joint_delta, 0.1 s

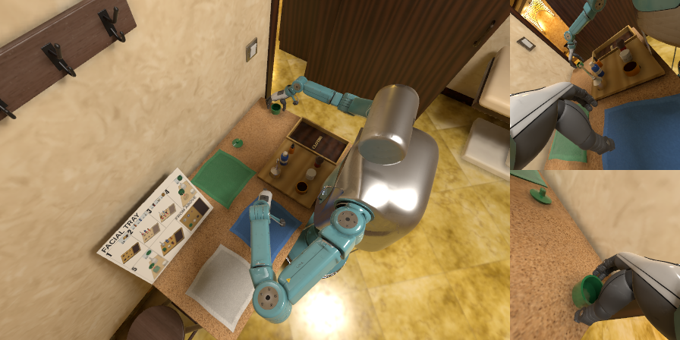R joints 36 37 -18 61 55 -53 -24, 572 -413 40, 0 0 -100, 97 26 0, 75, tips 15 2 125, 21 92 126, 4 92 125. L joints 77 75 -96 133 79 -40 -14, 330 200 163, 0 0 -100, -35 94 0, 70, tips 15 -4 125, 21 -89 126, 4 -90 125. Torso joints 367. Base. Camera 198 559 1223, 21 -41 -89, -88 -48 1

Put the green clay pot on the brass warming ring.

R496500500501500504500501t500499500i500500500m500500500 Lt500500500i500500500m500500500
